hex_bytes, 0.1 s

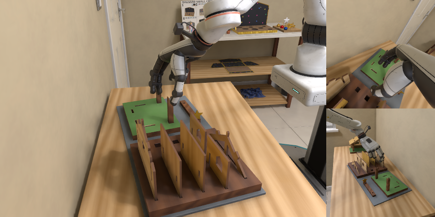R -6 351 742, -25 95 -17, -52 2 85, 82, tips 21 18 177, 34 121 178, 8 120 178, -14 57 94, -30 55 85. Base. Camera 533, -2 48 88, 100 4 0

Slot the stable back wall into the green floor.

8787B27F48237F97328858008288008007BC7FF80D7D0800800800800800800800800800800
